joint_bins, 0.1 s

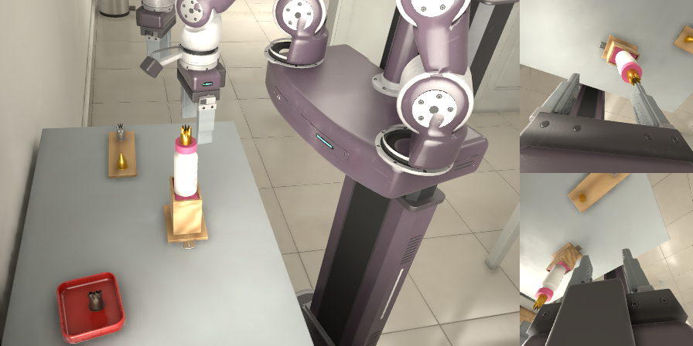R joints 40 4 34 111 -1 32 0, 295 -386 296, -1 0 -100, -63 -78 0, 50. L joints -46 18 25 97 0 40 -139, 329 -90 307, 1 0 -100, -8 -100 0, 80. Torso joints 828. Base. Camera 638 615 798, -43 -66 -61, -87 48 10

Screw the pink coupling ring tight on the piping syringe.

128 128 128 128 128 128 128 134 137 120 131 137 128 124 128 217 128 128 128 128
